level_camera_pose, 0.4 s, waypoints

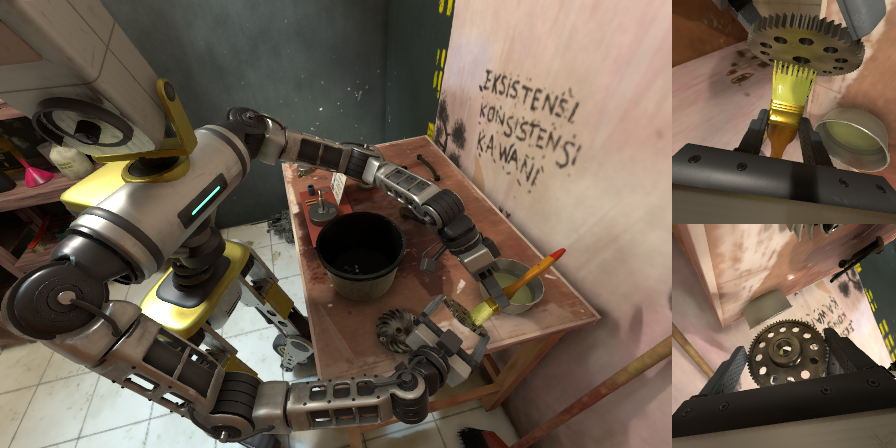R 203 595 315, 65 23 73, -67 -28 69, 100. L 274 548 339, 49 72 -49, 7 53 84, 40. Base. Camera 1474, -6 69 72, 100 9 0
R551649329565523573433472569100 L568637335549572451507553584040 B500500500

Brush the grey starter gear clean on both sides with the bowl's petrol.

R551648329565522573432473569090 L568636333549572451508553585030
